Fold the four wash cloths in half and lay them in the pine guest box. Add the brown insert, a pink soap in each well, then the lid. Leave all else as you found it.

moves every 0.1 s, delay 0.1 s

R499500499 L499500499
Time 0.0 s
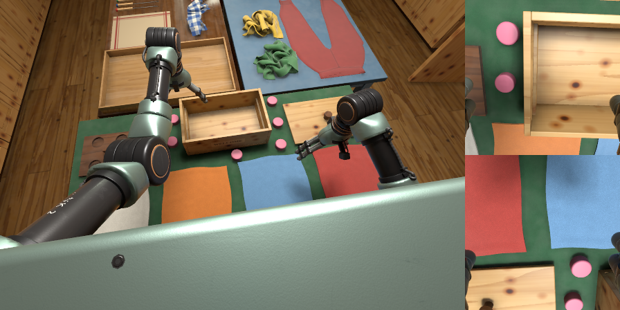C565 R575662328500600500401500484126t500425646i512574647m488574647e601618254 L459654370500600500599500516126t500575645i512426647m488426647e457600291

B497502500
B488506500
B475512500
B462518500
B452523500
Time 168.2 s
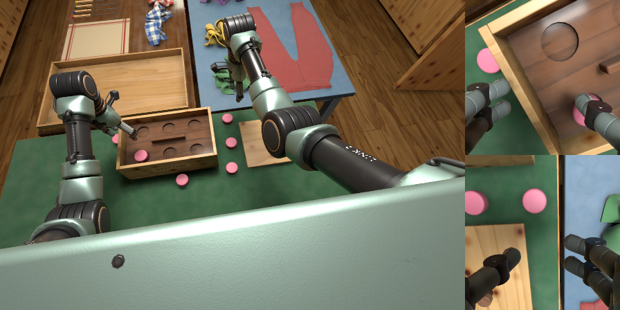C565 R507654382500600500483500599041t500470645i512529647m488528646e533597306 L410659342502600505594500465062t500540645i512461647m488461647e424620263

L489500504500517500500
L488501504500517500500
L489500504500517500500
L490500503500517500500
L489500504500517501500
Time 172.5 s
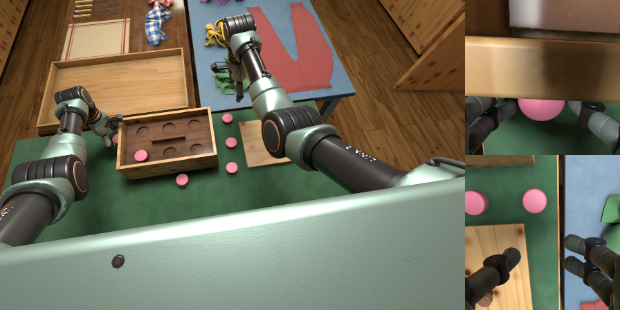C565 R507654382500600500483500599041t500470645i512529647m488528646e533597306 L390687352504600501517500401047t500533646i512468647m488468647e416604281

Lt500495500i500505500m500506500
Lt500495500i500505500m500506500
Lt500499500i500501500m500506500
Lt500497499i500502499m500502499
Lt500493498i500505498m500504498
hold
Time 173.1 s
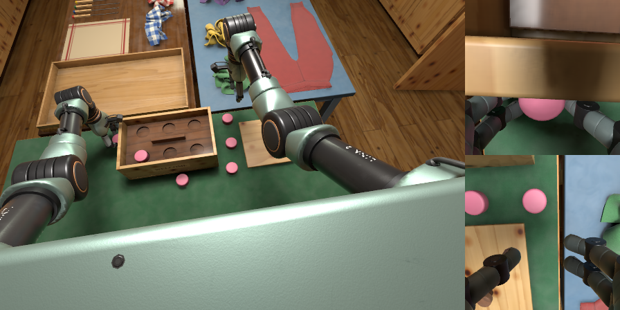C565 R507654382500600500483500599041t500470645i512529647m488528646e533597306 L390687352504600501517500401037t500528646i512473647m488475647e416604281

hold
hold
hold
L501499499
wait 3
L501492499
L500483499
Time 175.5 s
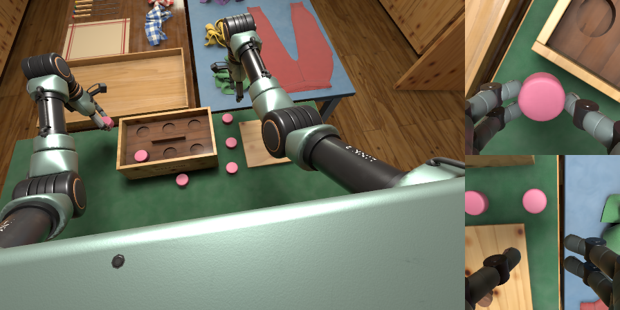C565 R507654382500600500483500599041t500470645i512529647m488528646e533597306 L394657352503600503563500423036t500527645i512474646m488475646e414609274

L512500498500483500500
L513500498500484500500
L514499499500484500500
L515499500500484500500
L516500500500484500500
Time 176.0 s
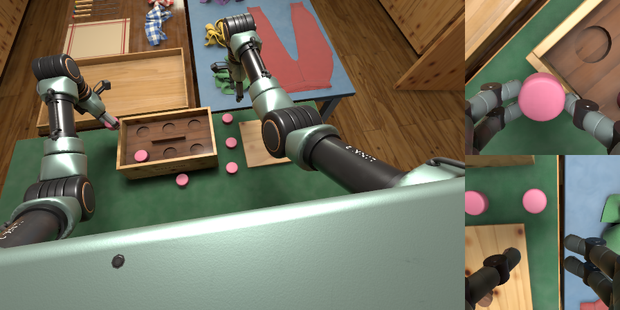C565 R507654382500600500483500599041t500470645i512529647m488528646e533597306 L400657352502600503583500444036t500527645i512474646m488475646e418612273

L516500499500483500500
L518500498500483500500
L517500499500483500500
L518500499500484500500
L517500499500484500500
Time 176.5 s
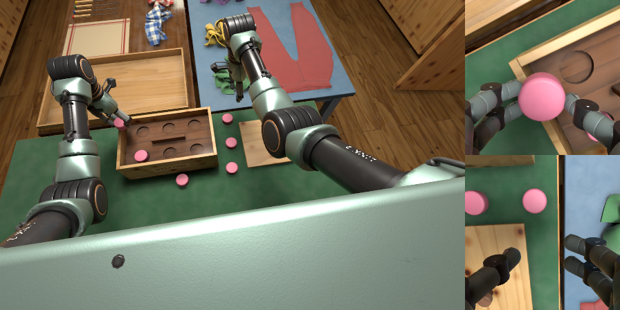C565 R507654382500600500483500599041t500470645i512529647m488528646e533597306 L408657352501600504596500471036t500527645i512474646m488475646e423614273

L517500499500484500500
L516500499500483500500
L516501500500484500500
L515509500500484500500
L514517500500484500500
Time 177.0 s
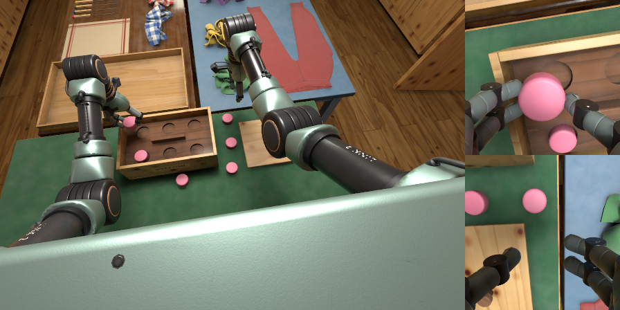C565 R507654382500600500483500599041t500470645i512529647m488528646e533597306 L416657352500600504600500499036t500527645i512474646m488475646e429616273

L511519499500487500500
L508516499500491500500
L504509499
hold
L501500499501500500500
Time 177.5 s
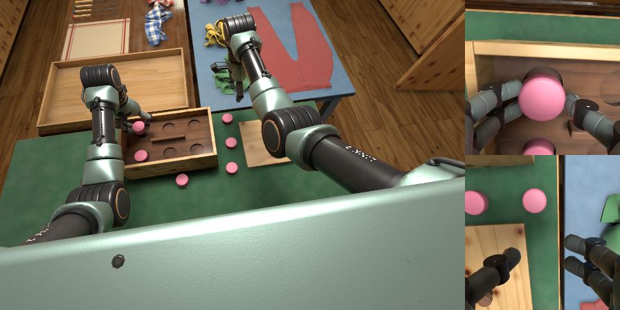C565 R507654382500600500483500599041t500470645i512529647m488528646e533597306 L420664352499600503599500516036t500527645i512474646m488475646e434617272

hold
hold
L500504500
L500508500
L500511499
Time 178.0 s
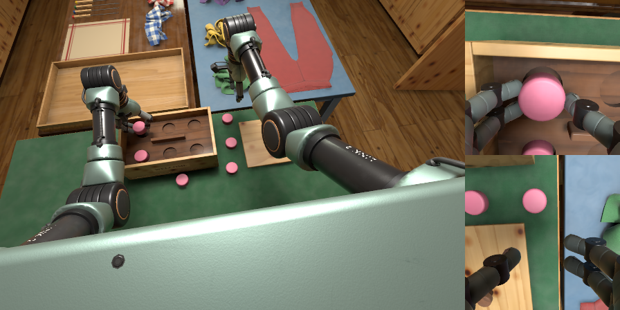C565 R507654382500600500483500599041t500470645i512529647m488528646e533597306 L420666352500600504599500516036t500527645i512474646m488475646e434617272

L501510499
L501510499
L501509499
L500507499
hold
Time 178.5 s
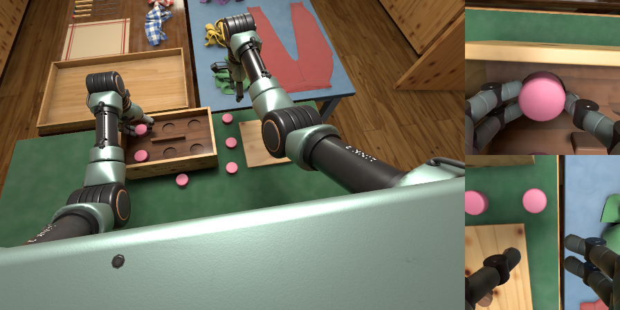C565 R507654382500600500483500599041t500470645i512529647m488528646e533597306 L420670352500600504599500516036t500527645i512474646m488475646e434617271

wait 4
L500501499
hold
hold
Lt500497499i500502500m500502500
Lt500499500i500500501m500500501
Lt500501500i500498500m500498500
Lt500503500i500497500m500497500
Lt500503500i500496500m500496500
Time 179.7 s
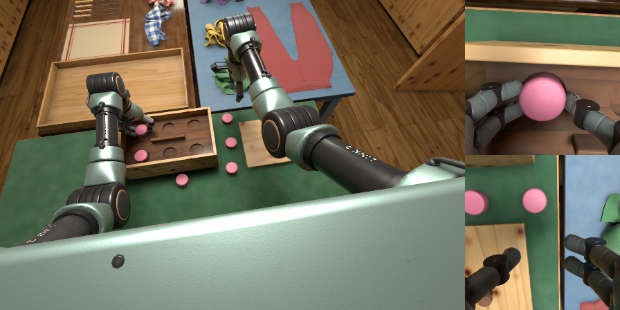C565 R506654382500600500483500599041t500470645i512529647m488528646e533597306 L419671352499600504599500516038t500529646i512473647m488475646e434617271

Li500498500
Lt500502500m500496501
hold
Lm500496501
Lm500496500
Lm500496500
hold
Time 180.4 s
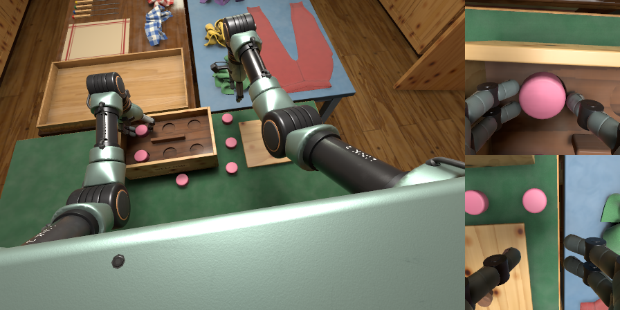C565 R507654382500600500483500599041t500470645i512529647m488528646e533597306 L419671352499600504599500516045t500532646i512470647m488471646e434617271

L501496499
L501487499
L501480499
L500478499m500500501
L500478498i500499500m500501500
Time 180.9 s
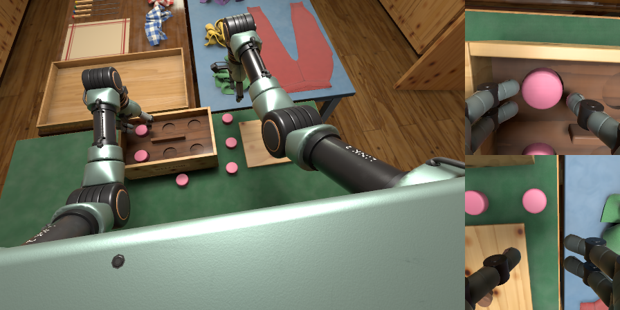C565 R507654382500600500483500599041t500470645i512529647m488528646e533597306 L420665352499600504599500516046t500532646i512470647m488469646e434617271

L501478496m500501500
L501483495
hold
hold
hold
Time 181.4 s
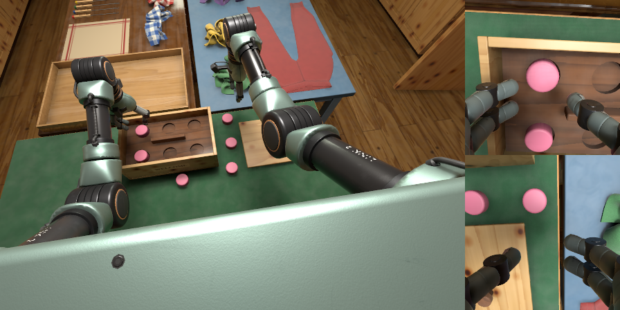C565 R507654382500600500483500599041t500470645i512529647m488528646e533597306 L420657351500600504599500516046t500532646i512469647m488469646e433617272

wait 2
R502500499
R503500499 B500502500
R504501499
R504501499 L500500499 B501504500
R504500499 B501504500
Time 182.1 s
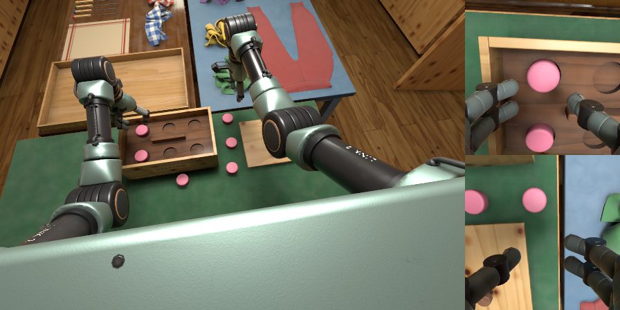C565 R507654382500600500483500599041t500470645i512529647m488528646e533597306 L420657351499600504599500516046t500532646i512469647m488469646e433617272

R505500499 B501505500
R506501499 B500505500
R507500499 B500507500
R508500499 B501507500
R508500499 B501508500
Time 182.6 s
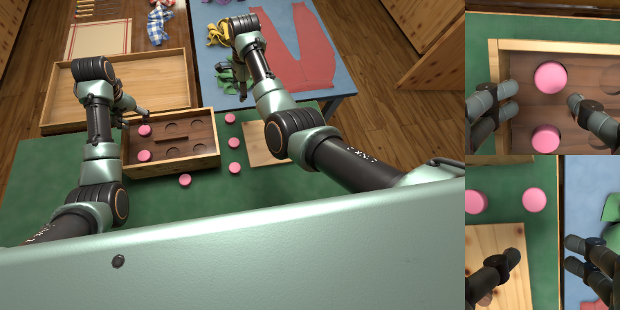C565 R510654382500600500484500599041t500470645i512529647m488528646e534598306 L420657351499600504599500516046t500532646i512469647m488469646e433617271

R509501499 B501509500
R510501499 B501510500
R510500499 B501510500
R511500499 B501510500
R512500500 B501511500
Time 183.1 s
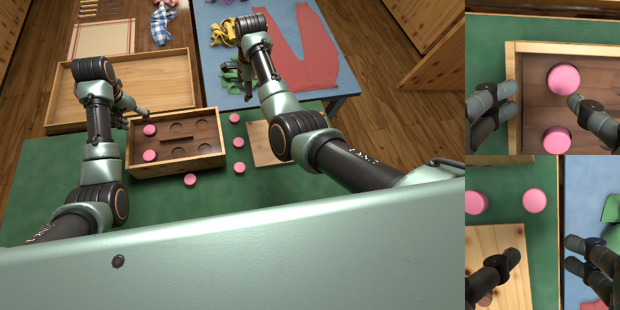C565 R514654382500600500484500599041t500470645i512529647m488528646e537600306 L420657351500600504599500516046t500532646i512469647m488469646e433617272

R513500500 B501512500
R513501500 B501513500
R514501499 B502514500
R514501499 B502514500
R515500500 B501514500
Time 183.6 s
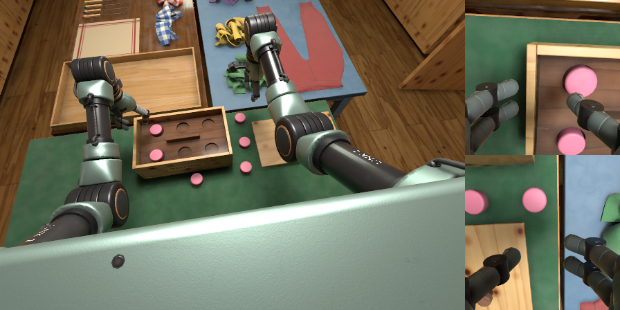C565 R521654383500600500483500599041t500470645i512529647m488528646e540602306 L420657351499600504599500516046t500532646i512469647m488469646e433617272

R516501500 B501515500
R516500499 B501515500
R516500499 B502516500
R516500500 B502516500
R516501500 B502517500
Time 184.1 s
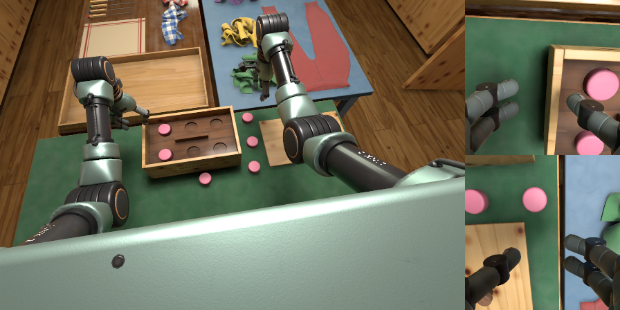C565 R529654383500600500484500599041t500470645i512529647m488528646e545604305 L420657351499600504599500516046t500532646i512469647m488469646e433617272

R517501500 B501517500
R518501499 B501517500
R518500499 B502517500
R519500500 B502518500
R519500501 B502518500
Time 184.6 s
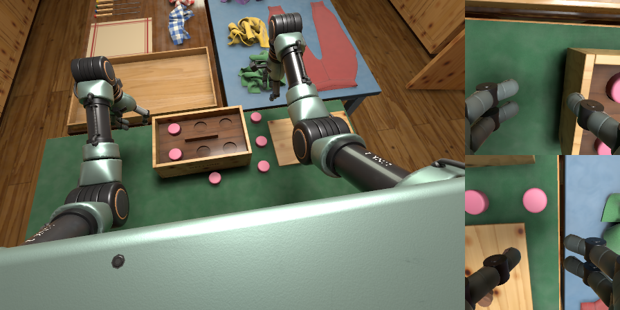C565 R537654384500600500483500599041t500470645i512529647m488528646e551605305 L420657351500600504599500516046t500532646i512469647m488469646e433617272

R517500500 B502518500
R518500499 B502518500
R520501500 B502519500
R518501500 B501519500
R519500500 B502519500
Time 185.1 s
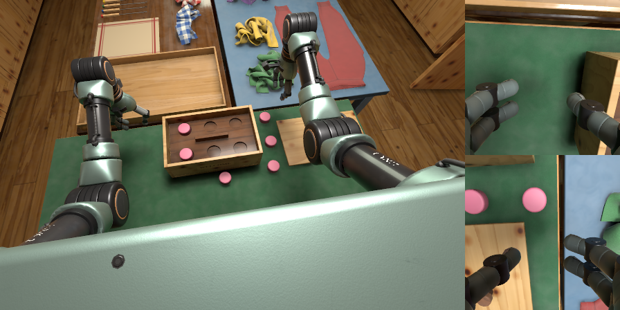C565 R547654384500600500483500599041t500470645i512529647m488528646e557606305 L420657351500600504599500516046t500532646i512469647m488469646e433617272

R519500499 B502519500
R518500500 B502518500
R519501500 B501518500
R519500500 B502518500
R519501499 B502519500
